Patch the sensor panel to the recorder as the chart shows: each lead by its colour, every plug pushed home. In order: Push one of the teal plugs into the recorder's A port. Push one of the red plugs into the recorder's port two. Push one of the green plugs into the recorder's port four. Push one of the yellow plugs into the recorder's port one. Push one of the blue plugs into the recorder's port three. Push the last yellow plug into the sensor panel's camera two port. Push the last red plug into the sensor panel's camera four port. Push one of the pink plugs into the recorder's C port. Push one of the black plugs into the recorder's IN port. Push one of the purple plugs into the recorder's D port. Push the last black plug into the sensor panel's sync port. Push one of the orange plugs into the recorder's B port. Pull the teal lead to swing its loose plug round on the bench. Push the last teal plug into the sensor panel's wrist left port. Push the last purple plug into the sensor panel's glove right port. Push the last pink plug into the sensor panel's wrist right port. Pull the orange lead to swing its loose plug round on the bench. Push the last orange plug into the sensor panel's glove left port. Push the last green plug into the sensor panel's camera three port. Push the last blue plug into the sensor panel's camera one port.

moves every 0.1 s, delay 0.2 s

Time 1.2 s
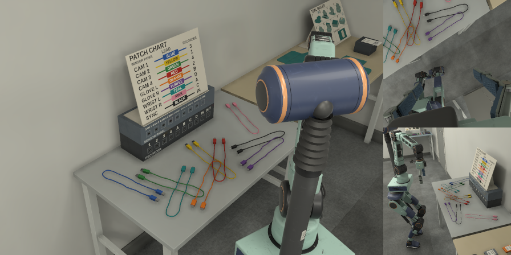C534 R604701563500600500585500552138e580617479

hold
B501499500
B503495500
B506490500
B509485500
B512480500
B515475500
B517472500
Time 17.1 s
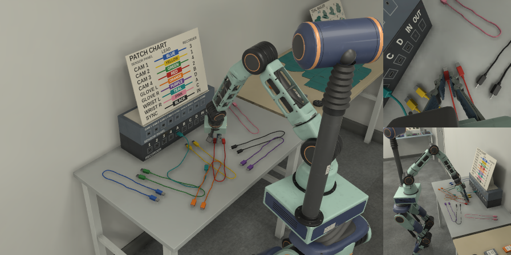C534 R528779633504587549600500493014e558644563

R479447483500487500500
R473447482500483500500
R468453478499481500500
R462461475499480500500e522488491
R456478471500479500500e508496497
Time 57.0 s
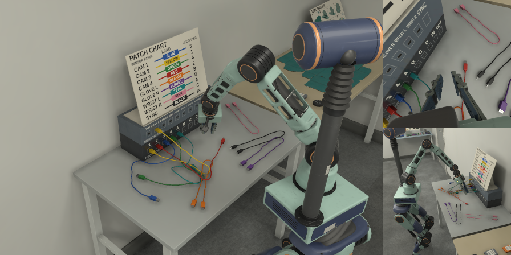C534 R523763629502587549600500497028e551639539

R529514511500508499500
R515507505500503499500
R505503502
hold
hold
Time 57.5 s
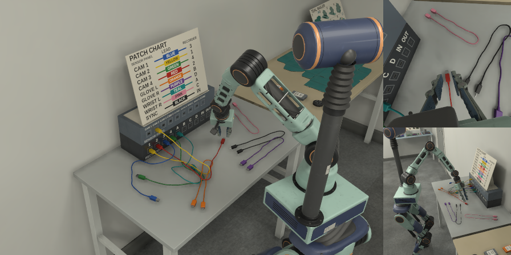C534 R539771634511587548597500477028e546645544

hold
hold
R498505500500504500500
R497512501500508501500
R498517501499506500500
R500518500500502500500
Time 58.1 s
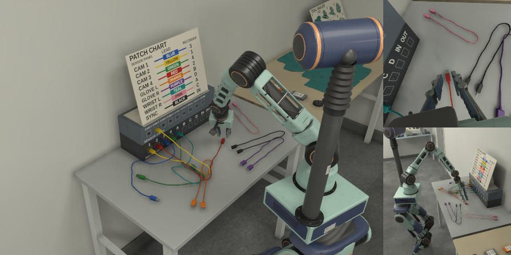C534 R538772634512587548597500476028e545646544

R501515500
R500511499500500500500
R500506500
R500503500
R499501500
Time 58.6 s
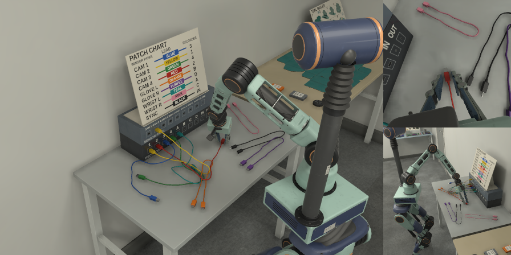C534 R538780635515587547595500470028e540653546

hold
hold
R500500500500500500490
R500499500500500500490
R500499500500500500473
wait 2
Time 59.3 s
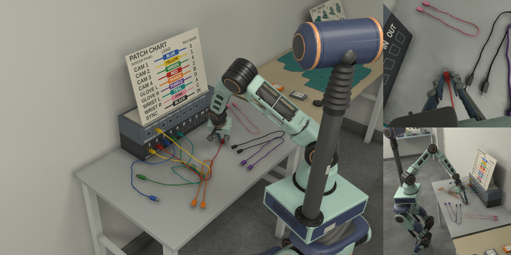C534 R538781635515587547595500470019e540653546

hold
hold
R500498500
R498488498500499500500
R495475495500497500500
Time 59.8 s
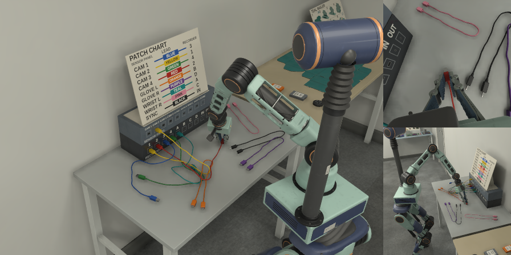C534 R538780635515587547595500470014e540653546

R486463490500489500500
R475457486500479500500
R464460484500471500500
R459467484500468500500
R457473484499466500500
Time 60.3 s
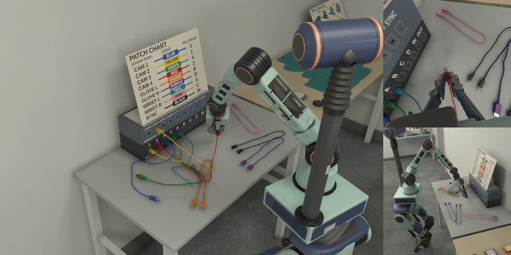C534 R531766631506587549599500487014e548641540

R456476484499466500500
R453477484500466501500
R450479486500467501500
R451487496499471501500
R452497507499477501500
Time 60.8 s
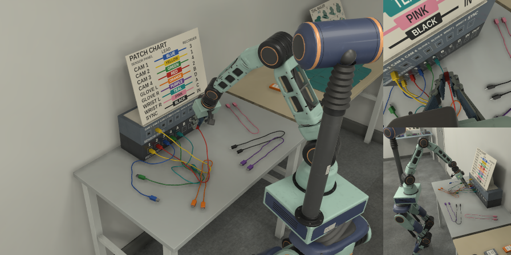C534 R508751622477587544588500547014e566629544

R463506514499487501500
R476509514
R489506509
hold
hold
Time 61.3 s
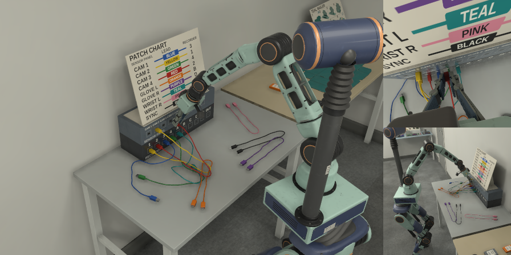C534 R486750625464587533567500574014e568635560

hold
hold
R499501501
R497502503
R496501503
R496500503
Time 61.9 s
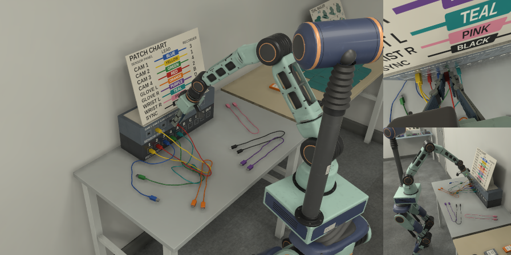C534 R486750626463587533568501574014e568636561

R497500503
R496501504
R495501504
R495501504
R495501504
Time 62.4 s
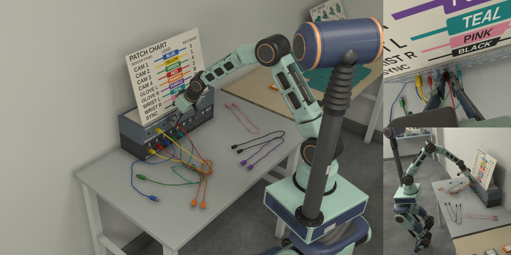C534 R484750627463587533568501574014e567637562

R494502506
R493502506
R492502507501500501500
R492502507
R492502507
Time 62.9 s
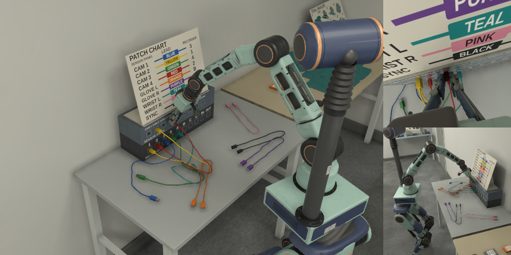C534 R483750629464587533568500574014e566639563

R492502507
hold
hold
R496502504501500502514
R499502501
R500502500
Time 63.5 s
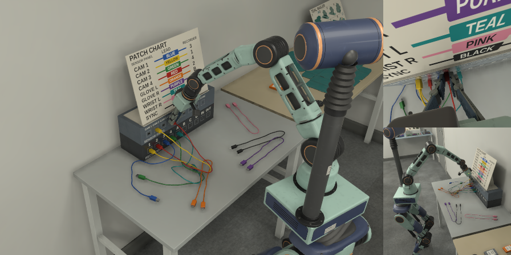C534 R482750629464588532568500574014e565639563

R500501500
R501497499
R505491497
R515483498
R526480502499501499500
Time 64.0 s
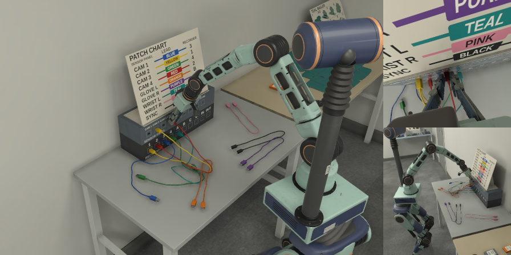C534 R483749628463587533567501574021e566638563

R537491516497502496500
R544504529494504493500
R546514538492506492500e514513530
R544517540491507492500
R541518542493508494500
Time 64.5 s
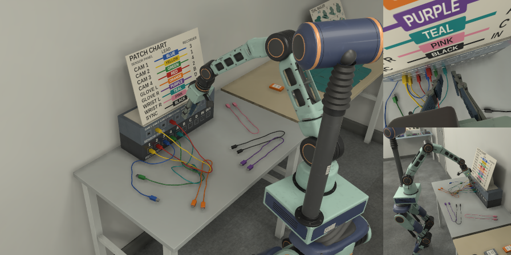C534 R500745636470591530571500571028e575634564

R538518543496508496500
R537517545498508498500
R536517546500509500500
R534517547501509500500
R533517549501509500500
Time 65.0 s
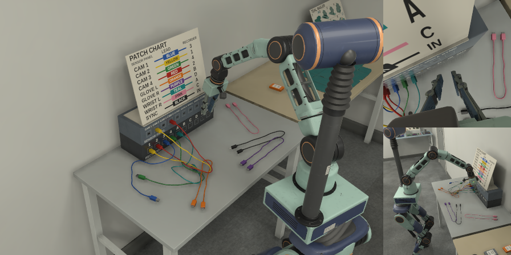C534 R520754657481595524579501561028e580644580

R530517550501509501500
R528517551503509502500
R526516552507508503500
R525516554511507504500
R521515552512506505500
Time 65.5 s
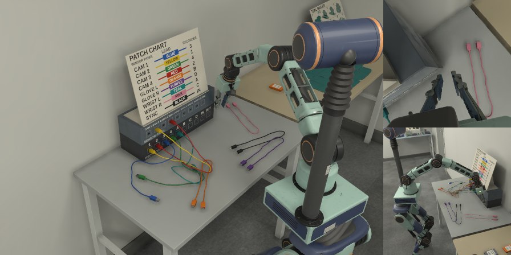C534 R539764686484594529589501545028e584659593

R519514549510506504500
R516511541507504503500
R511508529505502502500
R506503516
R500500505
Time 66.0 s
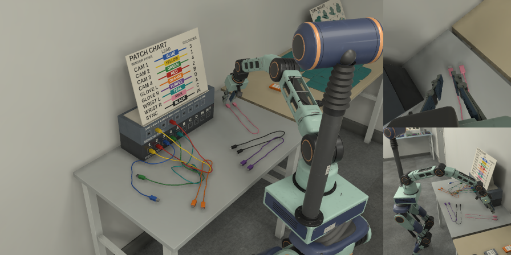C534 R550771711482588544593501537028e589675603

hold
R499500499501500500500
hold
hold
hold
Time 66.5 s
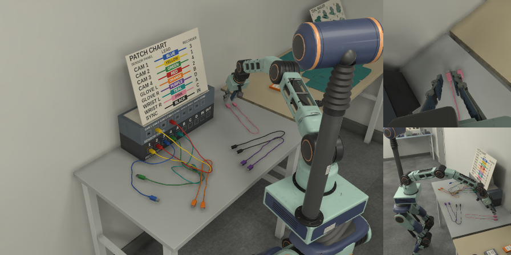C534 R551772713482587546593501536028e590679604

hold
R500506502
R501512503
R501517502
R500517501
R500516500
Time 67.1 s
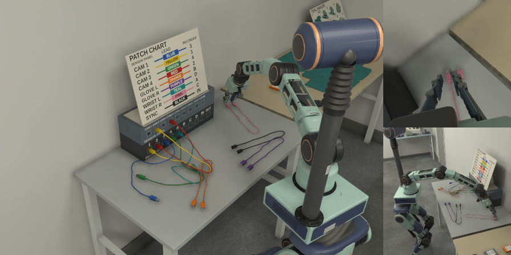C534 R551775714482587546593501536028e590681604

R500511500
R500506500
R500503500
R500502500
hold
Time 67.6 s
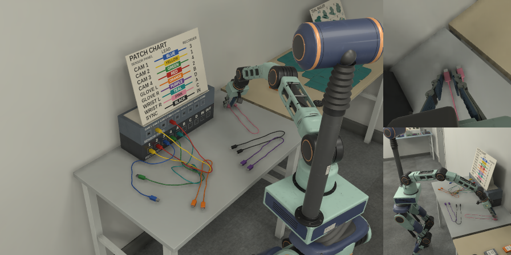C534 R551781714482587546593500536028e589685606

hold
R500501500500500500492
R500500499500500500490
R500500499500500500474
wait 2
R500498499
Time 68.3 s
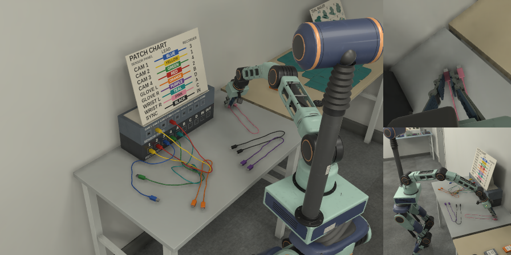C534 R551781714482587546593500536017e589684605

R500487497
R500475492500499500500
R494466479500497500500
R487466465499495500500
R480472455499493500500
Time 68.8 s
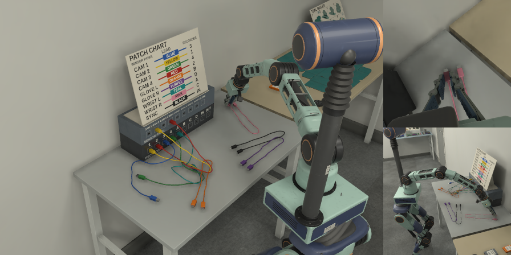C534 R551776712481586547593500537016e590679604

R476481449498491499500
R473488445498490499500
R473491445498490499500
R473494445498489500500
R473495445498488500500
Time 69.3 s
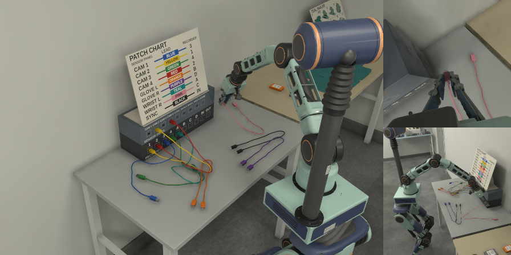C534 R542763691476587544588500547016e590654592

R473496444499489499500
R472496445499490499500
R470500447499490500500
R468506453498491500500
R468520475499493499500
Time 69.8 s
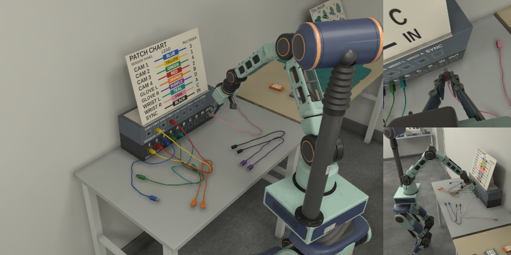C534 R527760661469587538577500564016e587641579

R469530499499494499500
R475529511
R483518513500499501500
R491507508
hold
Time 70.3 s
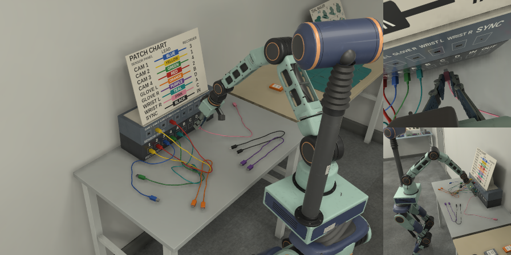C534 R509770649466589531567500574016e578647581

hold
hold
hold
R500500502
R499500503
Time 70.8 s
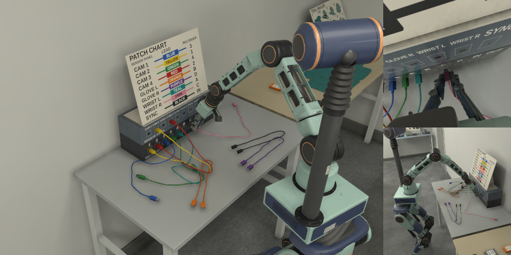C534 R507772651465588532567500574016e576649583

R497500503
R496500503
R496499503
R496500504
R495500505
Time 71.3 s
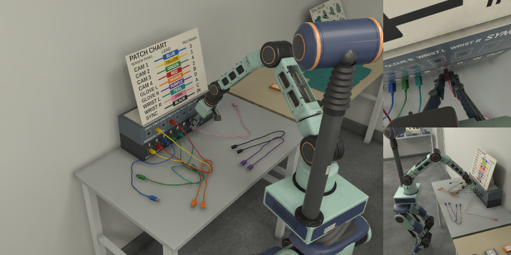C534 R506772652465588531567500574016e576650583

R494500506
R493500506
R493500507
R492500507
R493500507
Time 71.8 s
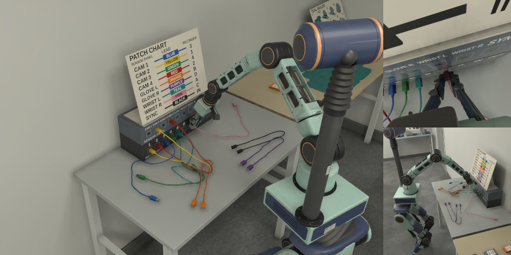C534 R505772653466589531567501574016e575652584

R492501507
hold
hold
R496500504502500502515
R500500501502500502512
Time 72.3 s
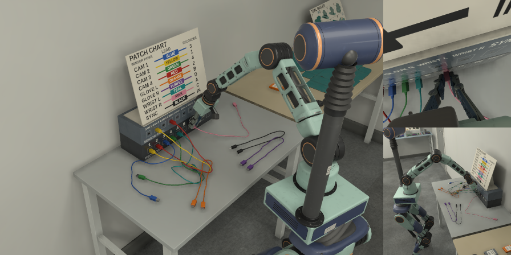C534 R505772653466589530567501574016e574652584

R500500500
R502500498
R502496498
R505490496
R513482490500499500500
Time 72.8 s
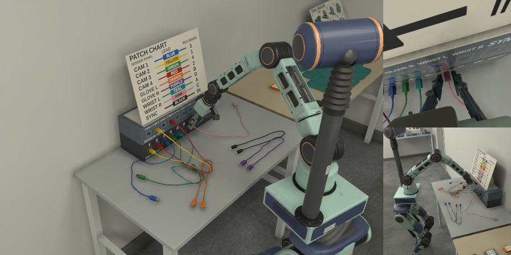C534 R505772653465588532567500574028e575651584

R522477485500495500500
R532482482500485500500
R538491480499474500500e565493514
R538498481499468501500e571506520
R533501482499466501500e569517522
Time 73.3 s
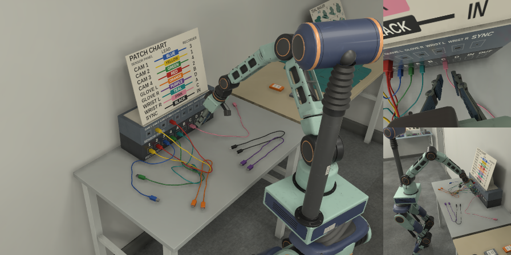C534 R513763647462588529560500580028e587643581

R530503484500466501500e561524520
R530504486500466502500
R530505485499467502500
R531508485499467501500
R533511484499467501500
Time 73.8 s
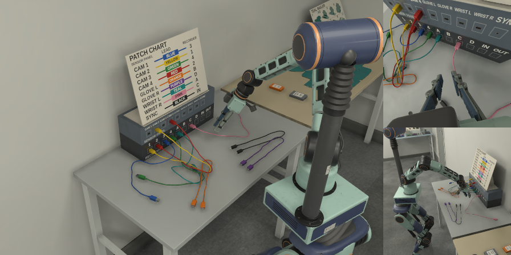C534 R531763637451587502504500600028e620651590

R535514483499469501500
R531514485499478501500
R523513488499487500500
R513508493
hold
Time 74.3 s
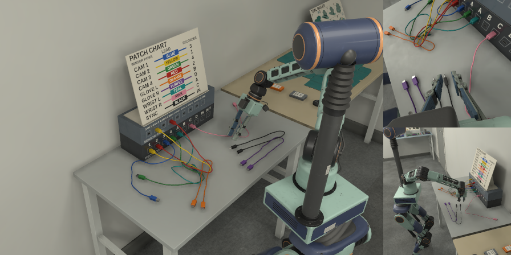C534 R550769628456586475449500586028e636664595

hold
hold
R500507501
R501513502501500499500
R501517502
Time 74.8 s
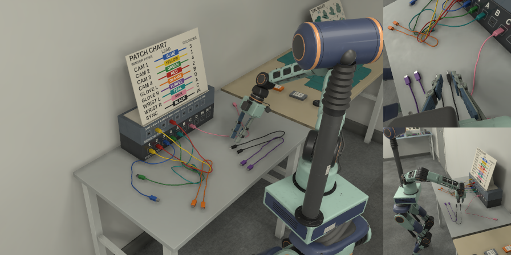C534 R552771627457586473447500585028e638665595

R500518501
R500516500
R500511500
R500505500
R500503500
